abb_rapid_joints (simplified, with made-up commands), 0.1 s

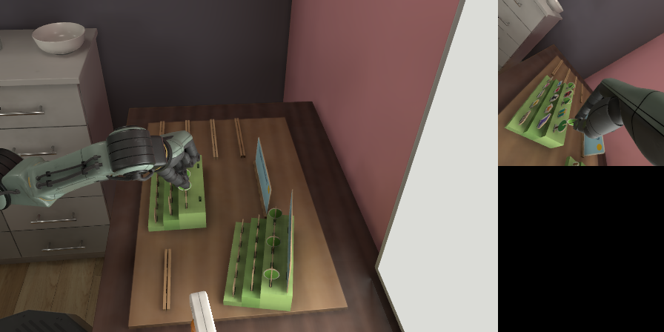R joints 71 19 102 54 -106 -86, 403 -410 148, 33 -16 -93, 82 55 19, 0, tips 19 47 149, 22 62 150, 8 54 76, -14 52 67. Torso joints 719. Base. Camera -143 -947 797, 65 43 -63, 58 -82 3
MoveAbsJ [70.9,19.3,101.8,53.8,-106.1,-86.1], v10, fine, tool0;
g_MoveTo 0.0;
Set_thumb [19.1,47.1,148.7];
Set_index [22.3,62.1,150.3];
Set_middle [8.1,53.9,75.6];
Set_ring [-14.2,52.1,67.5];
Set_torso [719.3];
Set_base [0.0,0.0,0.0];

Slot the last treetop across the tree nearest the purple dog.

MoveAbsJ [70.9,19.0,101.2,53.6,-105.4,-86.6], v40, fine, tool0;
Set_thumb [21.3,60.2,144.5];
Set_index [24.4,49.2,145.7];
Set_middle [8.1,53.9,75.5];
Set_ring [-14.2,52.2,67.5];
Set_base [0.1,0.0,0.0];
